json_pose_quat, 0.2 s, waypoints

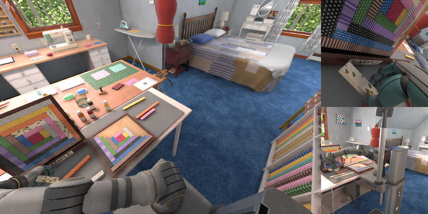R 474 327 68, 0 0 -100, 61 -79 0, 18, tips 13 24 105, 20 54 105, 6 54 105. Base. Camera -4 101 669, 49 -52 -69, -73 -69 0
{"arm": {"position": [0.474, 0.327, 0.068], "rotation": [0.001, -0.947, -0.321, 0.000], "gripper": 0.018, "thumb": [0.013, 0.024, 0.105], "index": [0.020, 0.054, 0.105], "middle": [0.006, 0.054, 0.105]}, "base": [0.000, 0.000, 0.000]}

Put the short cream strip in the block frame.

{"arm": {"position": [0.462, 0.265, 0.072], "rotation": [0.000, -0.969, -0.245, 0.000], "gripper": 0.003, "thumb": [0.014, 0.035, 0.102], "index": [0.019, 0.048, 0.104], "middle": [0.006, 0.049, 0.103]}}
